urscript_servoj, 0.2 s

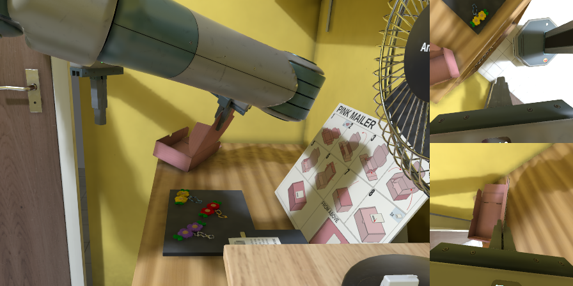R joints 71 25 -73 77 -102 58 40, 782 -30 149, 31 51 -80, 20 -86 -47, 2. L joints 96 36 -100 127 -91 82 4, 465 129 190, 0 0 -100, -100 -4 0, 0. Torso joints 754. Base. Camera -81 -633 416, 78 55 -30, 59 -81 5
servoj([1.2311, 0.4396, -1.2660, 1.3478, -1.7847, 1.0157, 0.6954]) # right
rq_move(252) # right
servoj([1.6677, 0.6201, -1.7464, 2.2230, -1.5828, 1.4315, 0.0677]) # left
rq_move(255) # left
set_torso([0.754])
set_base([0.000, 0.000, 0.0000])

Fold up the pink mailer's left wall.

servoj([1.2410, 0.3543, -1.2762, 1.2932, -1.7902, 1.0172, 0.6860]) # right
rq_move(255) # right
servoj([1.6677, 0.6211, -1.7460, 2.2232, -1.5830, 1.4306, 0.0668]) # left
set_base([0.001, -0.009, -0.0283])
